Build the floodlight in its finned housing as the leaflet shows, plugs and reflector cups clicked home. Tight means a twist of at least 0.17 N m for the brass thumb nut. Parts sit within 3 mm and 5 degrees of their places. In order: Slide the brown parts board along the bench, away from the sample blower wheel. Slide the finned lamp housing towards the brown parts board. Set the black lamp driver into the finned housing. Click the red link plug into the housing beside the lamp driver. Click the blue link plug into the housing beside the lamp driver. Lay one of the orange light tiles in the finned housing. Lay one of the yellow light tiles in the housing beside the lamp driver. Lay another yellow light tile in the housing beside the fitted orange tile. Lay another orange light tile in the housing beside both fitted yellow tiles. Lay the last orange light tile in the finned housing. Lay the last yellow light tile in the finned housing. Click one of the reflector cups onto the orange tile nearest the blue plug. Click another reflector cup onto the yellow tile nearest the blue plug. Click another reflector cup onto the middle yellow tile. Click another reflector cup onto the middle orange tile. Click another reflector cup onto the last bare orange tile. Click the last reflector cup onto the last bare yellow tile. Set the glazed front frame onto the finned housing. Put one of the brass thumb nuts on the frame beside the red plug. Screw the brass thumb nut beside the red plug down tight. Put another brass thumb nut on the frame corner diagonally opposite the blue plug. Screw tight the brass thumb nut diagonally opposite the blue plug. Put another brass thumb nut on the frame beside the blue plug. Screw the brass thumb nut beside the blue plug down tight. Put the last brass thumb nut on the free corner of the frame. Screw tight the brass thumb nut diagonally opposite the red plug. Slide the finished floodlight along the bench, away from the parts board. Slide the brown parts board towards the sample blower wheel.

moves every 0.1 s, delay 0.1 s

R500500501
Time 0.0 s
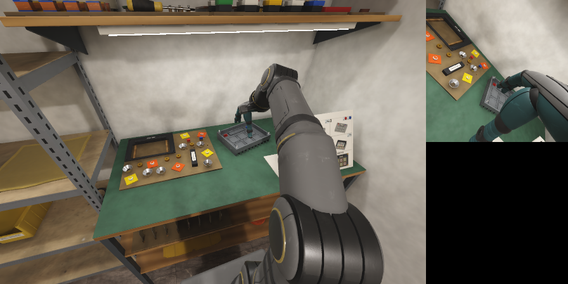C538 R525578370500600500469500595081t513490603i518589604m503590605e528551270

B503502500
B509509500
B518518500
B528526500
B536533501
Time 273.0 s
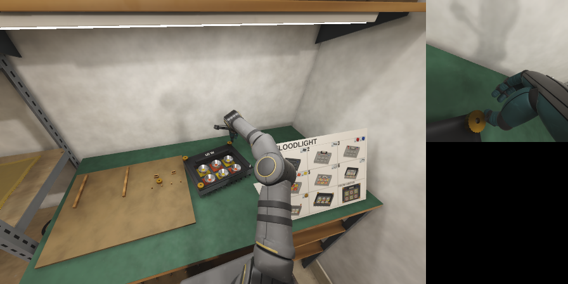C538 R527636427500600500535500594026t512527603i518565606m503566605e541586326

R490501485t497483501
R484500490t502496500
R480501493t505503500
R484500496t505505500
R490501498t503504500
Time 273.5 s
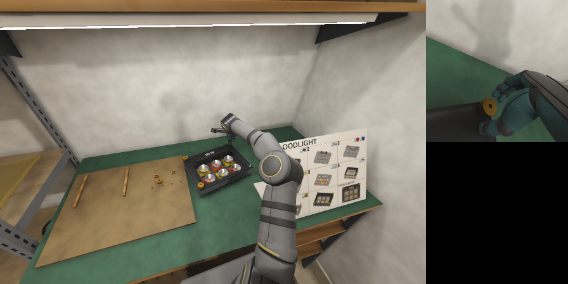C538 R522637422500600500535500594043t511510605i518565606m503566605e543581323

hold
hold
hold
R500499500500490500500t500501500i500498500m500499500
R500498500500482500500i500499500m500500501
R501498500500482500500t500505499i500496499m500498500
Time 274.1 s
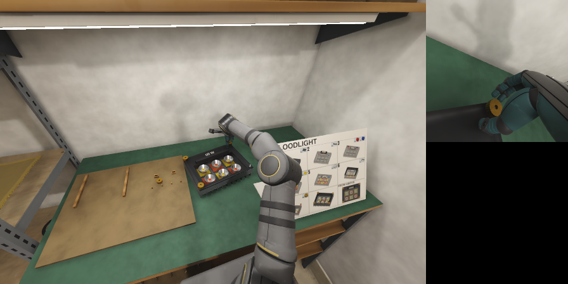C538 R520637422500600500533500594040t513513604i518565606m503566605e542581323

Rt501510499i500493499m500497500
Rt500501500i500499500m500499500
Rt500502500i500498500m500498500
R500500500t500497501i500502501
Ri500501500
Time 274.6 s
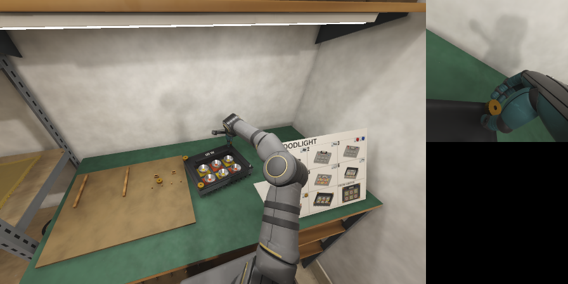C538 R521637422500600500518500598031t513518604i518560605m504563605e546581322

Rt500501500i500498500m500497500
Rt500505500i500494500m500495500
R501499500t500506500i500495500m500495500
Ri500495500m500495500
Rt500505500m500495500
R501500500t500510497i500494498m500497499
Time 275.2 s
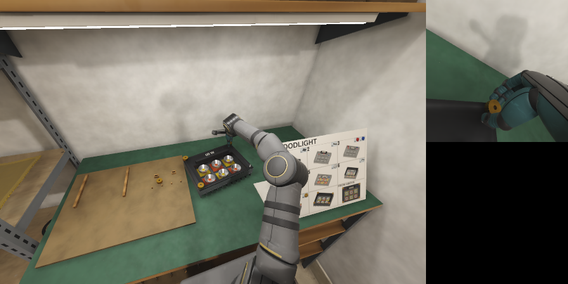C538 R521637422500600500518500598022t513521605i518556606m504556605e546581322

R501500500t503529488i499481493m500492496
Rt506542475i498472486m500486493
R501499500500502500500i498472486
R502499501500512500500t506540476m501485493
R502499501500524500500t506537479i497476488m502486494e484501506
R503499501500534500500t506532485i497480491m502489496
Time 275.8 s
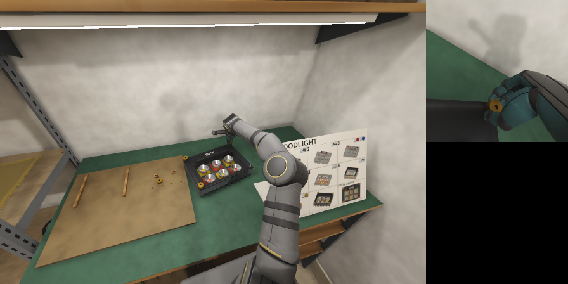C538 R520637422500600500520500598015t512526604i519552605m502555605e545581322

R503499501500539500500t506526489i498484494m501491497
R503499501500541500500t506519494i496491497m501493498
R502499501500541499500t507513496i494496498m500495498
R504499500500541499500t504508498i496498499m501495498
R505499499500539499500t503505499i497500500m500496499
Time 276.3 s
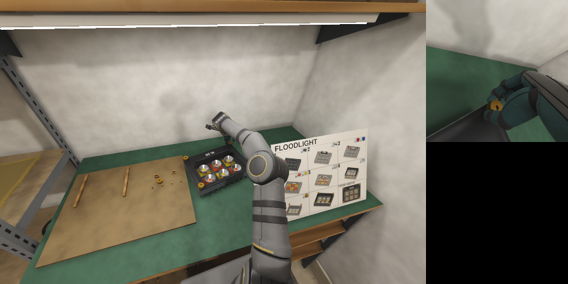C538 R520637422499600500563501577014t513526604i520549604m503557605e535584326

R505499498500530499500t502506499i498499500m501493498
Rt502512496i498497499m501491497
Rt500513495i499496498m501489496
Rt499509497i499498499
Ri499497499m500488496
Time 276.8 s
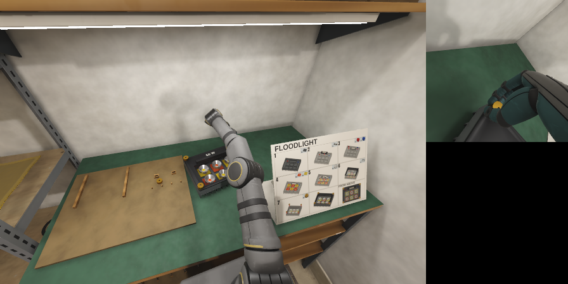C538 R521637422499600500586500551008t516531603i518546603m504557605e523594331

Rt498508498
hold
Rt499504499i500499500m501494498
Rt500500499i500501500m501500500
Rt500499500m500501500
Rt500498500i500502500m500501500
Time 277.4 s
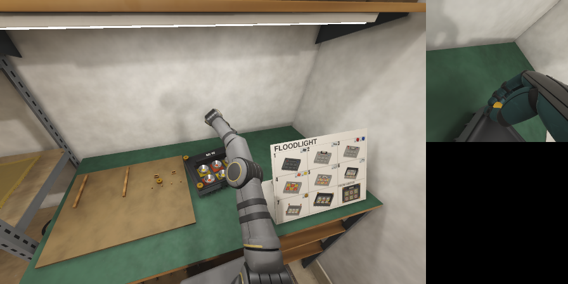C538 R521637422500600500587500550009t516531603i518546604m504558606e522595331

Rt500498500i500503500m500501500
Rt500497500i500503500m500502499
R500499499t499491501i500512501m500506499
Rt498490501i500515501m500506499
Rt498491501i500514501m500503500
Ri500505501m500499501
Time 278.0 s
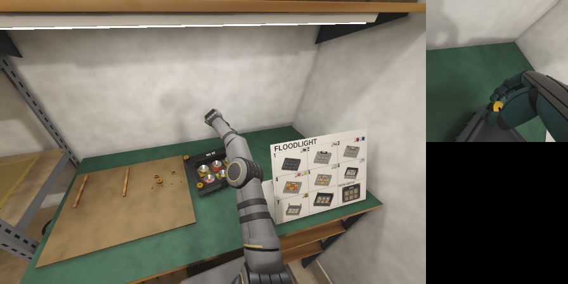C538 R521637422500600500587500550025t515523604i518557604m503564605e522594331

Ri500500501m500497501
Rt499498500
R500499500500493500500
R500499500500479500500
R501500500500464500500e542465483
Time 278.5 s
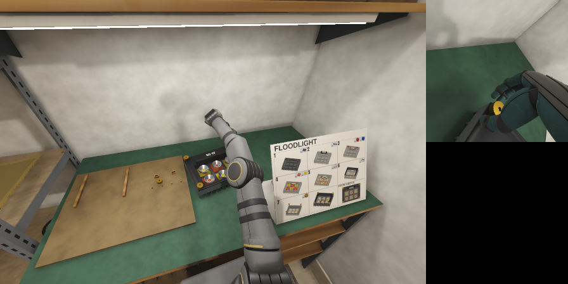C538 R521637422500600500586500551032t513517604i518562606m503562606e523594331

R500500499500454500500
R500500499500449501500
R499499498501447501500
R499498499501453501500e541492485
R500498499501467500500
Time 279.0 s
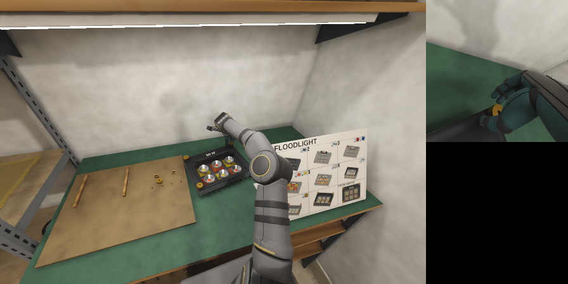C538 R521637422500600499545501589032t513517604i518562606m503562606e539582324

hold
hold
hold
hold
hold
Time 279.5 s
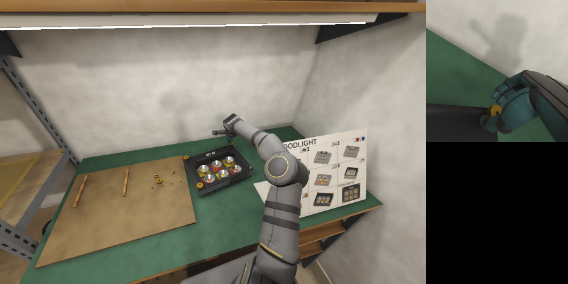C538 R521637422500600500518500598032t513517604i518562606m503562606e546582322

R503499497
R506499495
R506499495
R505500496
hold
hold
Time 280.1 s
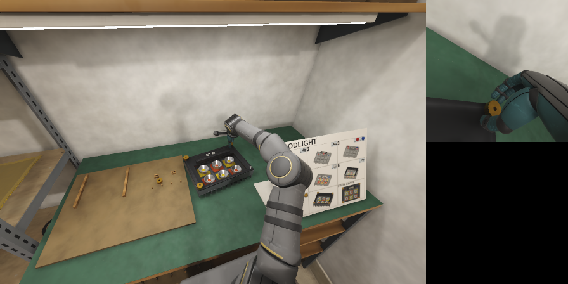C538 R522637420500600500518500598032t513517604i518562606m503562606e547580321

hold
hold
Rt500504501i500494500m500494500
R500499500
Rt500504500i500494500m500494499
Rt499506500i500495500m500495500
